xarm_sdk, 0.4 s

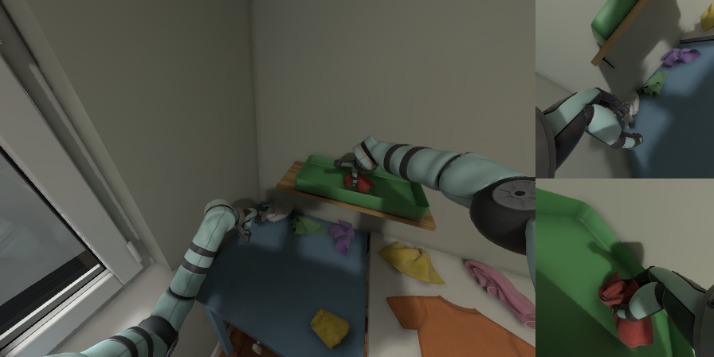R 727 -107 1093, 11 -2 -99, 98 -15 11, 15, tips 13 26 104, 17 54 106, 3 54 106. L 529 218 963, 17 -4 -98, -96 22 -17, 40, tips 13 -13 104, 18 -65 105, 4 -66 105. Base. Head 17 29. Camera 116 27 1457, 80 26 -53, 30 -96 -2
right.set_servo_cartesian([726.7, -106.9, 1093.4, 173.5, 0.2, 81.2])
right.set_gripper_position(161)
right.move_thumb(13.3, 26.1, 104.2)
right.move_index(17.4, 53.5, 105.7)
right.move_middle(3.5, 54.4, 105.8)
left.set_servo_cartesian([529.2, 218.2, 963.3, -170.0, -0.2, -103.0])
left.set_gripper_position(420)
left.move_thumb(13.0, -13.0, 104.4)
left.move_index(17.5, -65.1, 105.4)
left.move_middle(3.6, -65.8, 105.3)
base.move(0.0, 0.0, 0.0)
head.move(17.2, 28.6)

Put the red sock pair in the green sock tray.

right.set_servo_cartesian([726.6, -105.2, 1086.1, 177.9, 0.2, 81.3])
right.set_gripper_position(145)
right.move_thumb(13.2, 26.9, 104.4)
right.move_index(17.4, 52.9, 105.1)
right.move_middle(3.5, 54.3, 105.6)
left.set_servo_cartesian([529.3, 218.3, 963.2, -170.1, -0.2, -103.0])
left.set_gripper_position(418)
left.move_thumb(13.2, -13.0, 104.4)
left.move_index(17.5, -64.3, 105.4)
left.move_middle(3.6, -65.7, 105.3)
base.move(0.1, 0.0, 0.0)
